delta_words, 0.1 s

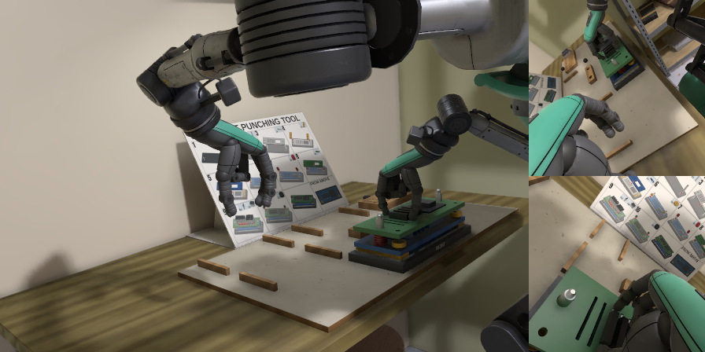R 246 279 977, -3 100 2, -68 -3 73, 29, tips 16 16 124, 15 77 126, 7 44 67, -10 43 59, -21 39 53. L -42 177 740, 0 100 0, -72 0 -69, 48, tips 15 -15 124, 23 -78 125, 7 -78 126, -10 -40 66, -21 -39 59. Base. Camera 1178, -2 18 98, 100 9 0

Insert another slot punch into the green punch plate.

R up 5 open 3t500499500i500502500m500499505r500498503l501500503 L right 0 open 1t500500500i500500500m500500500r500500499l500500500 B500500500
